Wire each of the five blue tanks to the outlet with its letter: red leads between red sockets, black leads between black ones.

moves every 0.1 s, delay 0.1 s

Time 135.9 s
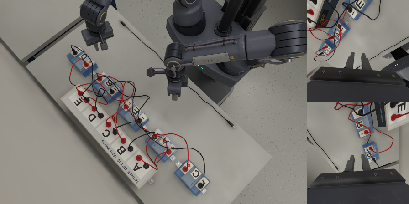C573 R443729382487599505412491453021e484644443 L523729324511596475517523596021e586638333

R525514553523495513500 L559514494494513475500
R525514552523495513500 L558514494493513476500
R524516550522494513500e503498499 L556517493493513476500
R523518548522494513500 L553519494494513476500
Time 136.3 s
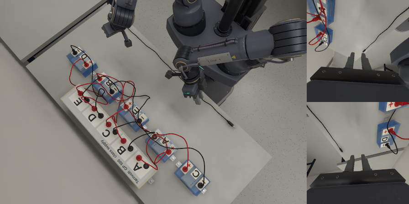C573 R453736406466587535419491442021e493639446 L548736321538584460544521587021e587638334

R522521547522495513500 L551522494494512476500
R522525545522495513500 L550525494494512476500e464516489
R519527540520495511500 L544527494495512478500
R516529535517496510500 L538529495496510481500
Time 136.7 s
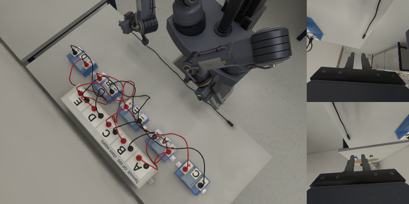C573 R463746426447564556425497434021e488642437 L570746318556562445565508575021e576642331

R510531525511497507500 L527532496497506488500
R504534515505499503500 L516535496498503494500
R500536509 L508536497
R499535505500500500500 L505535498
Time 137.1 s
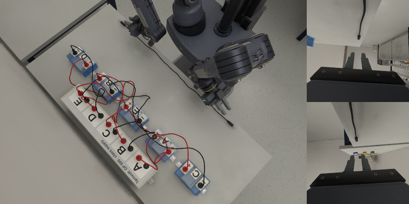C573 R465761435440550562428500430021e475657416 L580761316560550437572500569021e555656326

R499526503500500500500 L503526498
R499518502 L503518499
R500508501 L502509500
hold
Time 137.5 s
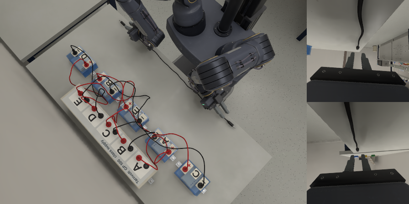C573 R465771436440550562428500430021e468671408 L581771315560550438572500569021e545669324

hold
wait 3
R500500501 L500500501
hold
hold
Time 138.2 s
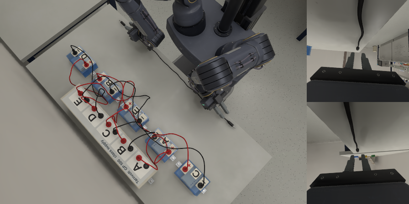C573 R464771436440550562428500430021e468671408 L581772315560550438572500569021e545669323

hold
R498501504e501501506 L504501496e507500498
R494503508 L508502492
R489504513 L512503488
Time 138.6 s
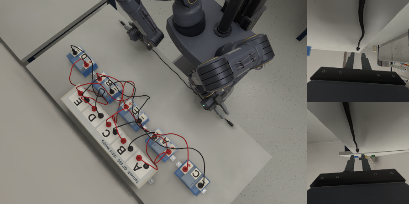C573 R463772437440550562428500431021e467671409 L582772314560550438572500569021e545670323

R486505515 L514505486
R487507514 L514507486
R490507511 L512507489
R494508508 L508509493
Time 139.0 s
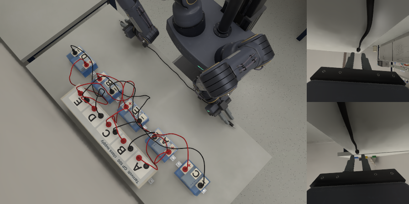C573 R458775443440550562428500431021e465673414 L587775308560550438572500570021e548671319

R497509505 L504509497
R499508502 L502507498
R500505501 L502505499
R500502501
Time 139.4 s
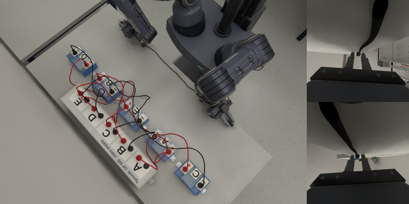C573 R456778445440550562428500430021e463676414 L589778306560550438572500569021e547675317

L501501500
R500501501500500500500
R500501501500500500479 L501501500501500500479
hold
hold
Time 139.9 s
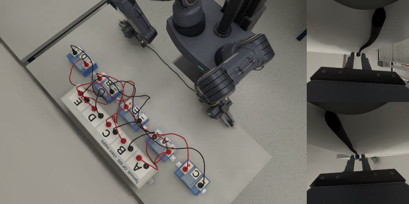C573 R456778445440550562428500430021e462677413 L589778306560550438572500569021e547676317

hold
L502501501500500500500
hold
hold
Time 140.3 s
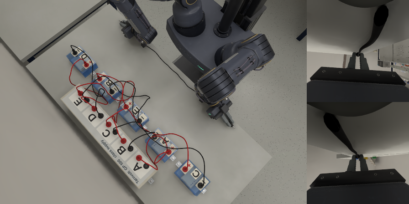C573 R456778445439549562428500430011e462677413 L589778306560550437572500569011e547676317

hold
R501496501 L501496501
R502489500 L500489502
R502478495499501500500 L497478501501500501500
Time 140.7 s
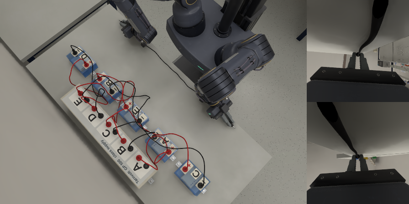C573 R456777445440550562428500430011e463676414 L589777306560550438572500569011e547675317

R500470489497501500500 L493470498502499503500
R497466479494503499500 L485467490504498507500
R493465469491505498500 L477466483506498510500
R489466458488507498500 L470466477509497513500
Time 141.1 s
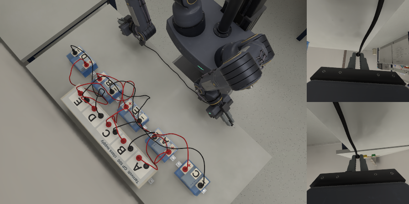C573 R455764438443555561426496433011e471661421 L584764303557557441571502571011e561658320

R487467452487508498500 L465467473510496515500
R486467451486508497500 L464467471510496516500
R486468452486507497500e512488516 L464467472510497516500
R486468452486507498500 L465467473511497516500
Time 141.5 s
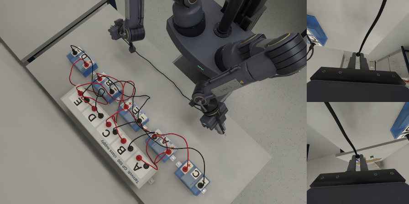C573 R449749417452569554418487444011e483648431 L568750291545578455565506576011e588643326

R486468452486508498500 L464467473511496516500
R486466450485508497500 L463466472511496516500
R486466449485508497500 L463465472510496516500
R489469449485508498500 L462468473510496516500
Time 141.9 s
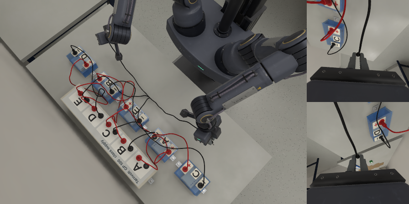C573 R443735395461582543411480458011e485646433 L552735279526592472559508581011e597641328

R494473447485508498500 L462472475510497516500
R502479445485508497500 L462479476510497515500
R510486444485508497500 L462485478509496514500
R516491442484508498500 L461490480508496514500
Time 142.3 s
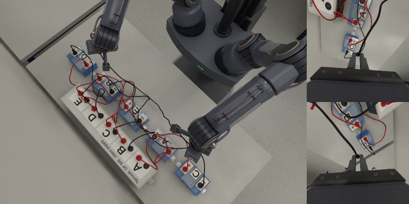C573 R441724370470591528406477475011e484648427 L535724268505599488552508585011e594645322

R520492439484509498500 L459492480509496514500
R520493440484508497500e497513473 L461494481509497513500
R521494439484508497500e497514472 L460493481508497514500
R522496443484508497500 L463494483507497513500
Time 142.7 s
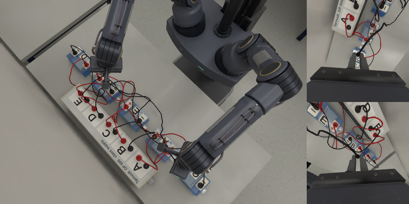C573 R450721343476597508403477493011e483652415 L517721259485599502546506589011e585655312

R526498445484508497500 L467496486507497512500
R533504451484509497500 L473501493507497510500
R539510457484509497500 L479505499505497508500
R545515461484508497500 L482507504504498507500
